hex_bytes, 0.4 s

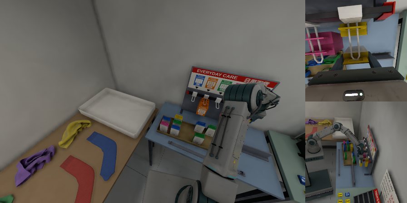R 637 601 466, 6 99 12, 90 0 -43, 65. Base. Camera 816, 0 68 74, 100 0 0

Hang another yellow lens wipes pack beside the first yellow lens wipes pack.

9447F986A800800800706800800800
